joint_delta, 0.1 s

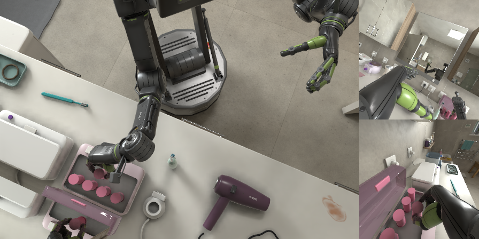R joints 45 3 20 86 -62 -105 97, 504 -503 120, 37 -38 -85, -71 -70 1, 17, tips 15 24 124, 15 68 125, 7 45 63, -10 42 56, -22 42 51. L joints 37 31 -4 124 72 -58 59, 472 104 363, 12 -96 -24, -93 -2 -35, 96, tips 15 12 123, 21 -106 124, 4 -106 125, -13 -107 122, -28 -104 102. Torso joints 424. Camera 633 -288 1089, -20 8 -98, 37 93 0

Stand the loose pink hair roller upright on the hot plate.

R473510492488529511536484t501511498i502489498m500500500r500499501l501499501
